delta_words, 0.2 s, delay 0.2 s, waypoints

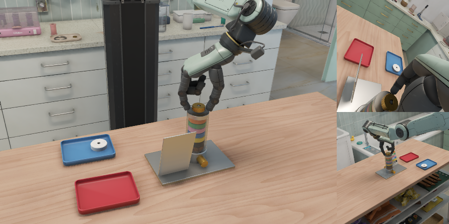R 91 412 792, 0 100 0, -100 0 2, 22, tips 19 27 148, 20 86 150, 8 52 89, -14 49 80. Camera 1438, 1 48 88, 100 -3 0

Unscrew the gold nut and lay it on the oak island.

R left 1 down 1 tipaway 0 close 6t500503500i500495500m500501500r500500500
